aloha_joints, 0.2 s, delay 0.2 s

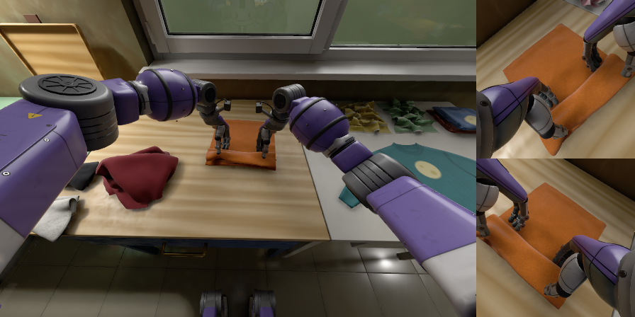R joints 79 20 -47 70 53 -90 32, 554 -91 826, -54 14 -83, 84 11 -53, 50, tips 15 13 125, 21 79 126, 4 77 126, -13 80 122. L joints 110 16 -110 54 106 -62 19, 572 62 825, -56 0 -83, -79 31 54, 51, tips 15 -14 125, 21 -79 126, 4 -80 125, -13 -78 123. Torso joints 420. Base. Head 0 53. Camera 164 0 1294, 61 0 -79, 0 -100 0
[1.927, 0.273, -1.913, 0.937, 1.855, -1.079, 0.337, 0.53, 0.015, -0.014, 0.125, 0.021, -0.079, 0.126, 0.004, -0.080, 0.125, -0.013, -0.078, 0.123, 1.378, 0.344, -0.816, 1.214, 0.919, -1.577, 0.561, 0.52, 0.015, 0.013, 0.125, 0.021, 0.079, 0.126, 0.004, 0.077, 0.126, -0.013, 0.080, 0.122, 0.420, 0.000, 0.000, 0.000, 0.000, 0.919]

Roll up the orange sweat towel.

[1.972, 0.410, -1.966, 1.223, 1.612, -0.765, 0.601, 0.63, 0.015, -0.009, 0.124, 0.021, -0.085, 0.125, 0.004, -0.084, 0.125, -0.012, -0.084, 0.122, 1.280, 0.430, -0.808, 1.444, 0.751, -1.399, 0.676, 0.63, 0.015, 0.009, 0.124, 0.021, 0.084, 0.125, 0.004, 0.085, 0.126, -0.013, 0.085, 0.122, 0.420, 0.000, 0.000, 0.000, 0.000, 0.918]
